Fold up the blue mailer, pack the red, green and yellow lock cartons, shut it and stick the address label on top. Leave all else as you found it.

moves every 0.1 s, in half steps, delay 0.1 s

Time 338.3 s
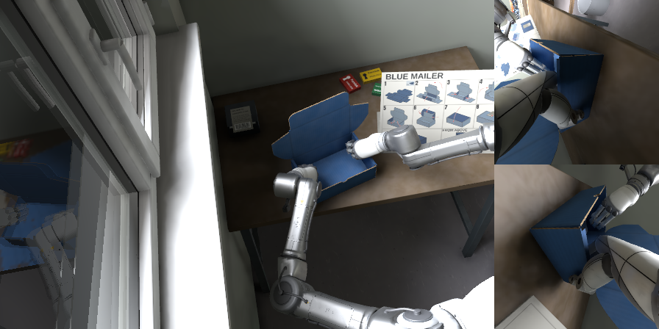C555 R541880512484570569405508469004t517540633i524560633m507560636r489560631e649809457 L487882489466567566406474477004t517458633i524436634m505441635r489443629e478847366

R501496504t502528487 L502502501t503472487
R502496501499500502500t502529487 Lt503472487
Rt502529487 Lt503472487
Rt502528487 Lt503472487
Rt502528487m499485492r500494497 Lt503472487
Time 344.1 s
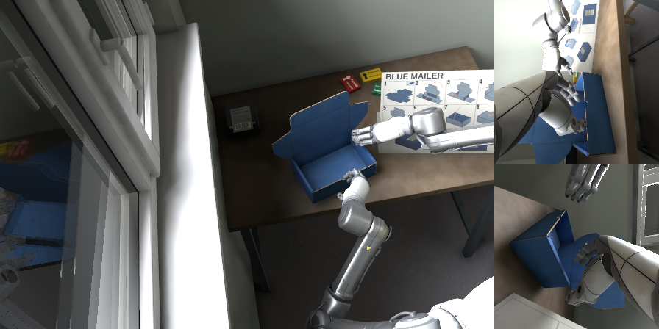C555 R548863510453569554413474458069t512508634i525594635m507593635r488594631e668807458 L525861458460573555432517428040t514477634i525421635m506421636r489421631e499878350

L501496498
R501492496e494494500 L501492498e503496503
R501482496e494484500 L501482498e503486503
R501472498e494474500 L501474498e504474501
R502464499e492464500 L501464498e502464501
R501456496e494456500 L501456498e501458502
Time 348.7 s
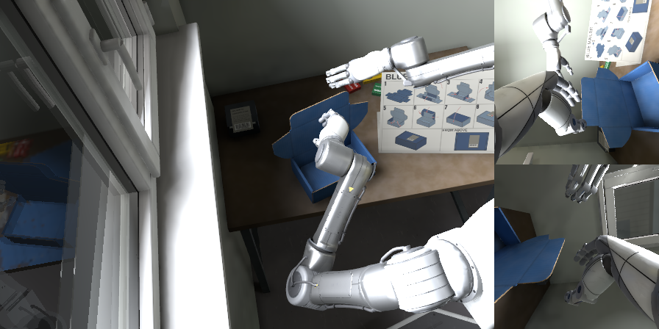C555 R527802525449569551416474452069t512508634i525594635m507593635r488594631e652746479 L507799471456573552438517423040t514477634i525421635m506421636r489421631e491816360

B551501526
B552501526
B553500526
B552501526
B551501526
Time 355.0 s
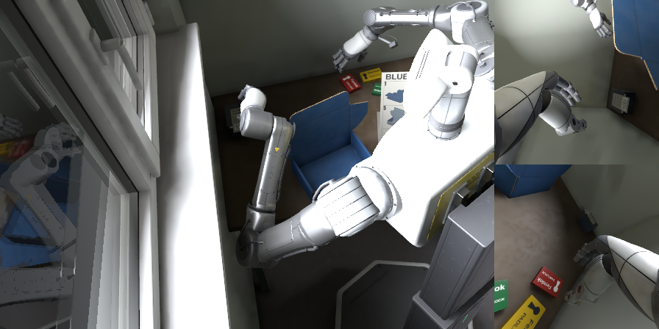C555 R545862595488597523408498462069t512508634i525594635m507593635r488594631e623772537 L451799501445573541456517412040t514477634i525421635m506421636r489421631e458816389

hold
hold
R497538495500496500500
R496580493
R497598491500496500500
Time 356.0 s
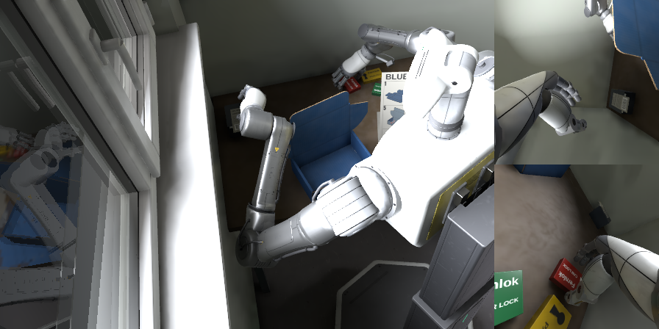C555 R543886594487597522409497459069t512508634i525594635m507593635r488594631e600788530 L451799501445573541456517412040t514477634i525421635m506421636r489421631e458816389

hold
hold
hold
Ri500498500m500498500r500498500
Rt501504500i500495500m500495500r500495500
Ri500495500m500495500
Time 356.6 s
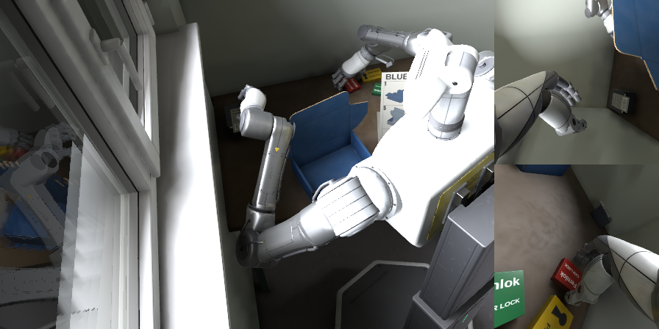C555 R543887594487597522409498459068t512508634i525593635m507592635r488593631e598789530 L451799501445573541456517412040t514477634i525421635m506421636r489421631e458816389

Ri500495500m500495500r500495500
Rt501504500i500495500m500495500r500495500
Ri500495500m500495500r500495500
Rt501504500i500495500m500495500r500495500
Rt501504500i500495500m500495500r500495500
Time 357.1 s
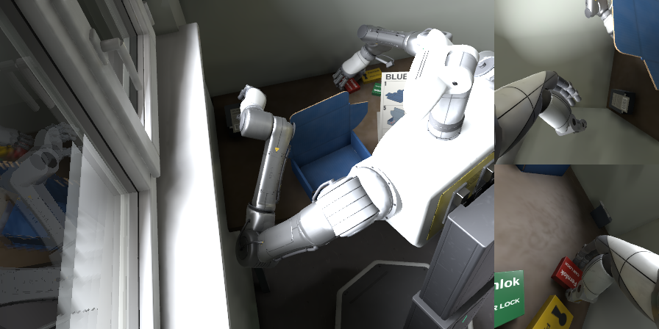C555 R543887594487597522409498459054t513514634i525584635m507584635r489585632e598789530 L451799501445573541456517412040t514477634i525421635m506421636r489421631e458816389

Rt501504500i500495500m500495500r500495500
Rt500499500i500495500m500495500r500495500
Rt500504500i500499500m500499500r500495500
Rt501511499i500497499m500499499
Rt501518498i499495499m500498499
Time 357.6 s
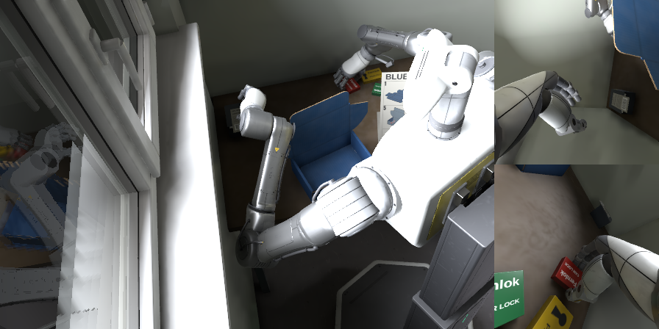C555 R543887594487597522409498459050t513514634i525580636m507580636r489577632e598789530 L451799501445573541456517412040t514477634i525421635m506421636r489421631e458816389

Rt501516498i499493499
Rt501515498i499490499m500493499r500498500
Rt501514498
Rt501515497m500493498
Rt501515497
Rt501516497
Rt501516498
Rt501516498
Rt501516498
Rt501516498
R501484496t501516498
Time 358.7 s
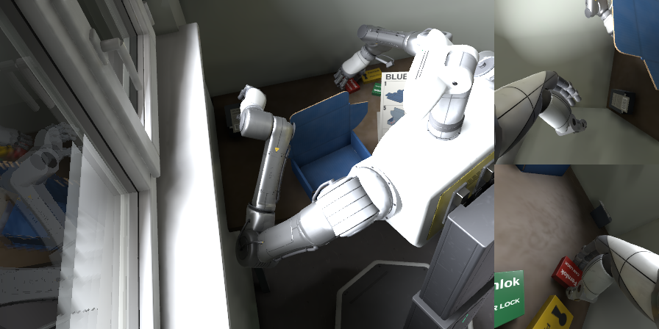C555 R543887594487597522409498459047t513517634i525580636m507580635r489575632e598789530 L451799501445573541456517412040t514477634i525421635m506421636r489421631e458816389

R501466496t501516498e543480515
R504442495t501516498e571462526
R504418493t501516498e577448528
R500404479496500499500t501516498e574438525
R496406453490502497500t501516498e568432523
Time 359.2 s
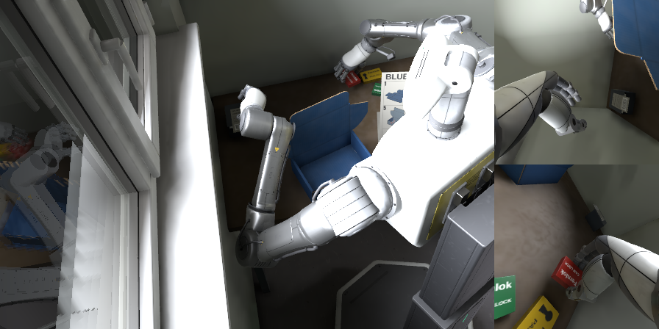C555 R544874594488597523409498459047t513517634i525580636m507580635r489575632e613781534 L451799501445573541456517412040t514477634i525421635m506421636r489421631e458816389

R496412432487504496500t501516498e563428519
R498414426483506495500t501516498
R500416427483506493500t501516498
R502418425481506492500t501516498
R505420424481506492500t501516498
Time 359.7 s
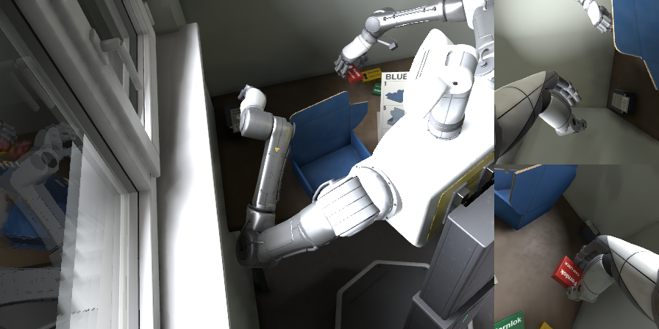C555 R543852576494599511407498464047t513517634i525580636m507580635r489575632e631761539 L451799501445573541456517412040t514477634i525421635m506421636r489421631e458816389

R508422421481506492500t501516498e529438503
R510424421481506492500t500516498e530440499
R515426419480506492500t500516498e528446496
R520432416480506492500t500516498m499495499e530454492
R524438415480506492500t500516497e532456491
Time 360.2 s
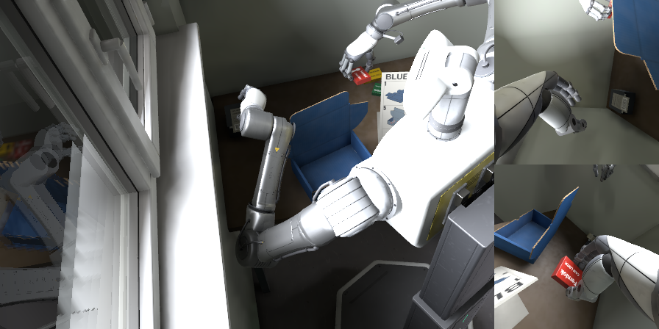C555 R547832555501600495405499470047t513517634i525580636m507580635r489575632e641744539 L451799501445573541456517412040t514477634i525421635m506421636r489421631e457817390

R531448413480506492500t500516497
R538460409480506492500t500516498
R547476410481504492500t500516498r500497499
R552498411483504493500t500516498
R555524416487504494500t500516498e535494481
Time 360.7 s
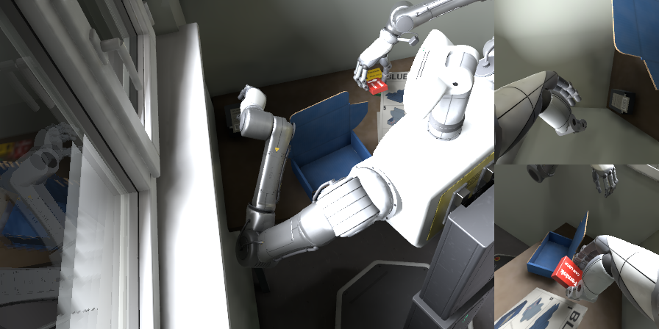C555 R557823531508597478403502475047t513517634i525580636m506580636r489575632e652734534 L451799501445573541456517412040t514477634i525421635m506421636r489421631e458816390

R553546424t500516498m500495499e523506486
R541566433500500500500t500516498
R526582441508498502500t500516498
R506590447515496507500t500516498r500498500
R480590450520492508500t500516497i500492498
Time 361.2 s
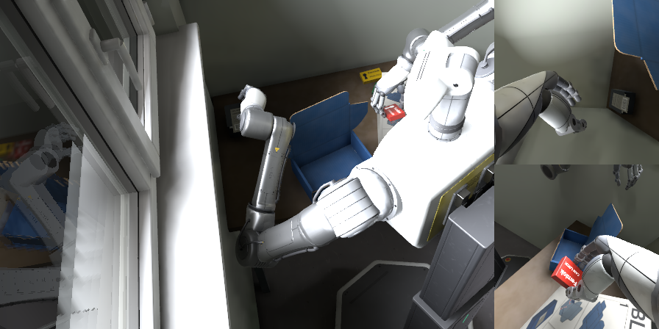C555 R568839514508597478403503476047t513517634i525580636m506580636r488575631e659738530 L451799501445573541456517412040t514477634i525421635m506421636r489421631e457817390

R455580450526490512500t500516497
R430566455531490516500t500516497
R414550459533492516500t500516498
R405534462531492516500t500516498
R398520464531492514500t500516498
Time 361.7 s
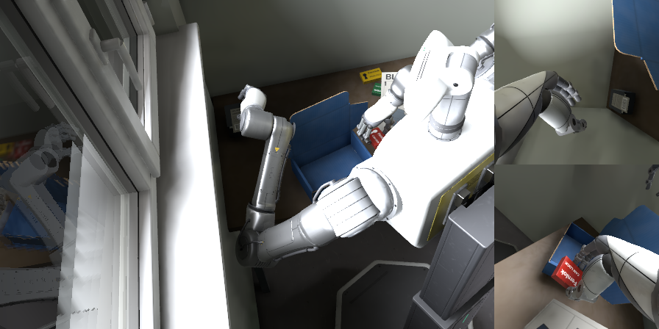C555 R550858503497600504406499467047t513517634i525580635m506580636r488575632e653775526 L451799501445573541456517412040t514477634i525421635m506421636r489421631e457817390

R393510467531492514500t500516498
R406502473526492512500t499516498
R433496481519494508500t499516498
R461496490511498505500t499516498
R483496495t499516498
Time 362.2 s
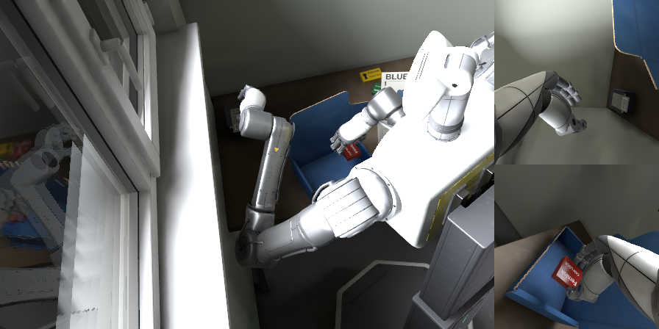C555 R530859497489597522408498461047t513517634i525580635m506580636r488575632e640792523 L451799501446573541456517412040t514477634i525421635m506421636r489421631e457817390

Rt499516498
Rt499516498
Rt499516498
Rt499516498
Rt499516498
R502500501t499516498
Rt499516498
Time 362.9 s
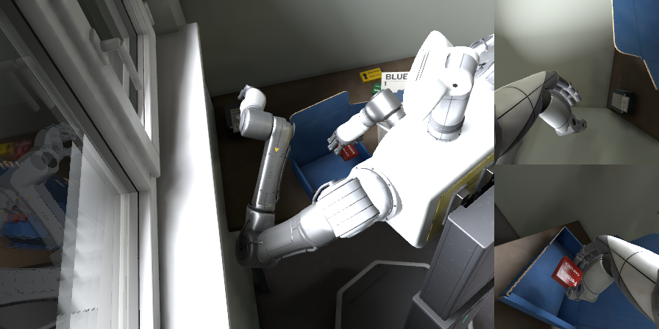C555 R528859497488597522408498461047t513517634i525580635m506580636r488575632e639794522 L451799501445573541456517412040t514477634i525421635m506421636r489421631e457817390

Rt499516498
Rt499516498
Rt499516498
R501504498t499516498
R501530498502498501500t499516497
R501558498t499516497
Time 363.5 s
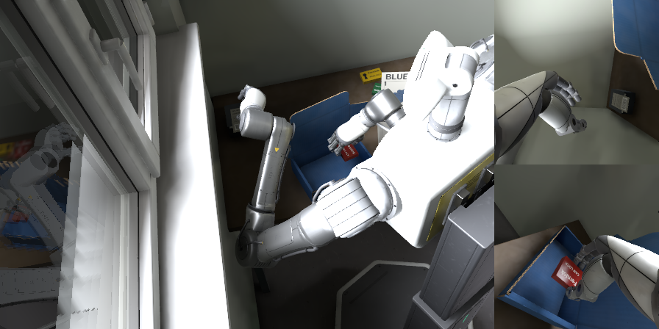C555 R528860498488597523408497461047t513517634i525580635m506580636r488575632e639794522 L451799501445573541456517412040t514477634i525421635m506421636r489421631e457817390

R501572498t499516498
R500572500t499516498
R501570498t499516498
R502564499t499516498
R502548499t499516498
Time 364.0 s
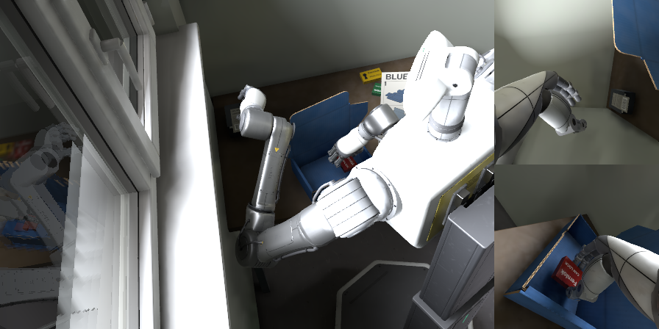C555 R528879498488597523408498460047t513517634i525580635m506580636r488575632e638803516 L451799501445573541456517412040t514477634i525421635m506421636r489421631e457817390

R501532496t499516498
R501516498500500500500t499516498m501495499
Rt499516498
R501498498t499516498
Rt499516497
Rt499512498i499494499m499496499
